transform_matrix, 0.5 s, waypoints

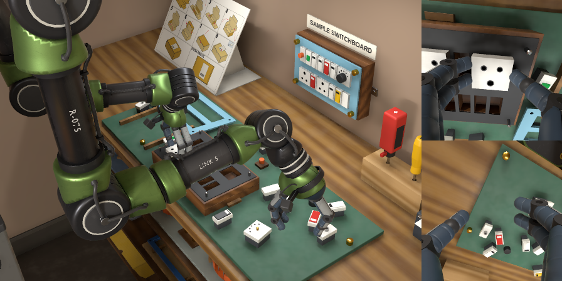R 457 -312 165, 0 0 -100, -53 85 0, 56, tips 0 -37 146, 12 36 147, -12 36 147. L 441 178 76, 0 -2 -100, 0 100 -2, 44, tips 0 30 145, 12 -31 147, -12 -31 147. Base. Camera -122 -948 1006, 41 69 -59, 84 -55 -6
right matrix: -0.849 -0.528 0.000 0.457 -0.528 0.849 0.001 -0.312 -0.001 0.001 -1.000 0.165; gripper: 0.056; thumb: 0.000 -0.037 0.146; index: 0.012 0.036 0.147; middle: -0.012 0.036 0.147
left matrix: -1.000 0.005 -0.005 0.441 0.005 1.000 -0.022 0.178 0.005 -0.022 -1.000 0.076; gripper: 0.044; thumb: 0.000 0.030 0.145; index: 0.012 -0.031 0.147; middle: -0.012 -0.031 0.147
base: 0.000 0.000 0.000

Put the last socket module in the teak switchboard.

right matrix: -0.850 -0.527 0.000 0.456 -0.527 0.850 0.002 -0.312 -0.001 0.002 -1.000 0.165; gripper: 0.057
left matrix: -1.000 0.005 -0.006 0.441 0.006 0.999 -0.039 0.168 0.006 -0.039 -0.999 0.095; gripper: 0.060; thumb: 0.000 0.039 0.145; index: 0.012 -0.038 0.147; middle: -0.012 -0.038 0.147
